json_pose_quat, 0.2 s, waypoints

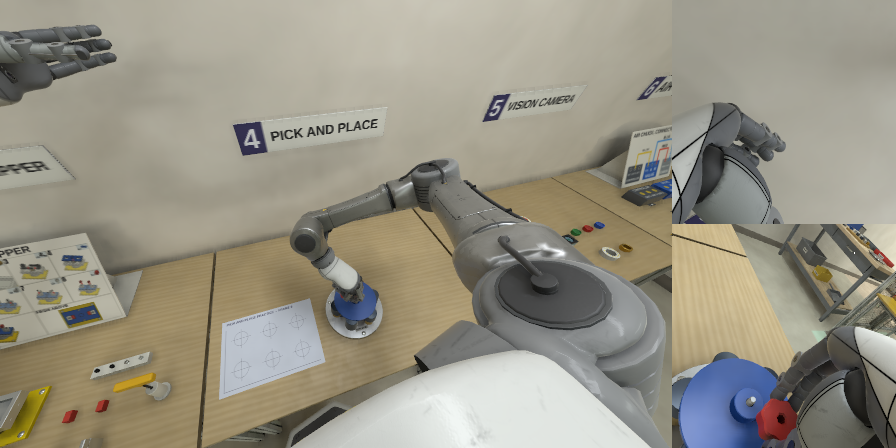R 398 -228 141, 0 0 -100, -86 -51 0, 32, tips 14 25 134, 26 74 135, 7 74 135, -11 47 60. L 694 77 713, -6 -99 9, -100 7 1, 104, tips 9 10 133, 25 -112 135, 7 -113 135, -11 -113 131. Camera 128 -40 761, 61 -35 -71, -49 -87 0
{"right": {"position": [0.398, -0.228, 0.141], "rotation": [0.002, -0.869, 0.495, 0.000], "gripper": 0.032, "thumb": [0.014, 0.025, 0.134], "index": [0.026, 0.074, 0.135], "middle": [0.007, 0.074, 0.135], "ring": [-0.011, 0.047, 0.060]}, "left": {"position": [0.694, 0.077, 0.713], "rotation": [0.542, 0.464, -0.489, 0.502], "gripper": 0.104, "thumb": [0.009, 0.010, 0.133], "index": [0.025, -0.112, 0.135], "middle": [0.007, -0.113, 0.135], "ring": [-0.011, -0.113, 0.131]}}

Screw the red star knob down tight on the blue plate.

{"right": {"position": [0.392, -0.260, 0.135], "rotation": [0.000, -0.902, 0.431, 0.001], "gripper": 0.017, "thumb": [0.015, 0.053, 0.125], "index": [0.023, 0.058, 0.131], "middle": [0.006, 0.061, 0.130], "ring": [-0.011, 0.046, 0.060]}, "left": {"position": [0.695, 0.077, 0.713]}}
